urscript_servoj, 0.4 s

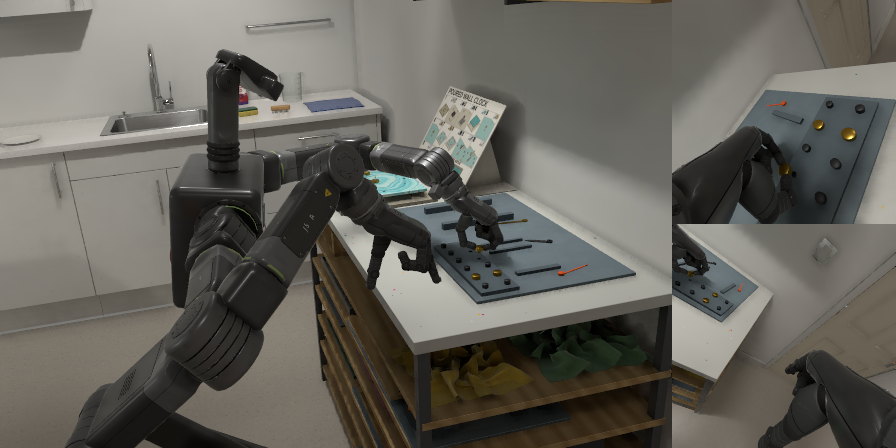R joints 129 91 -82 135 92 -92 44, 340 -339 185, 0 1 -100, 100 0 0, 65, tips 15 -9 124, 15 99 126, 7 44 74, -10 40 66, -21 39 60. L joints 95 31 -85 94 63 -66 45, 587 65 36, 0 0 -100, -93 37 0, 6, tips 18 -32 107, 18 -60 108, 6 -44 63, -10 -42 56, -21 -41 51. Torso joints 209. Base. Camera 181 -1267 645, 5 93 -36, 99 -9 -7
servoj([2.2569, 1.5826, -1.4321, 2.3545, 1.6135, -1.6057, 0.7759]) # right
rq_move(83) # right
set_thumb([0.015, -0.009, 0.124]) # right
set_index([0.015, 0.099, 0.126]) # right
set_middle([0.007, 0.044, 0.074]) # right
set_ring([-0.010, 0.040, 0.066]) # right
set_little([-0.021, 0.039, 0.060]) # right
servoj([1.6537, 0.5495, -1.4825, 1.6415, 1.0923, -1.1556, 0.7916]) # left
rq_move(240) # left
set_thumb([0.018, -0.032, 0.107]) # left
set_index([0.018, -0.060, 0.108]) # left
set_middle([0.006, -0.044, 0.063]) # left
set_ring([-0.010, -0.042, 0.056]) # left
set_little([-0.021, -0.041, 0.051]) # left
set_torso([0.209])
set_base([0.000, 0.000, 0.0000])

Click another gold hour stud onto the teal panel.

servoj([2.2579, 1.5816, -1.4312, 2.3561, 1.6142, -1.6070, 0.7782]) # right
set_index([0.015, 0.103, 0.125]) # right
set_ring([-0.010, 0.040, 0.065]) # right
servoj([1.6924, 0.6295, -1.4454, 1.7095, 1.1511, -1.2004, 0.7586]) # left
rq_move(255) # left
set_thumb([0.018, -0.038, 0.103]) # left
set_index([0.019, -0.051, 0.103]) # left
set_middle([0.006, -0.045, 0.063]) # left
set_ring([-0.010, -0.044, 0.056]) # left
set_base([0.000, 0.000, 0.0001])
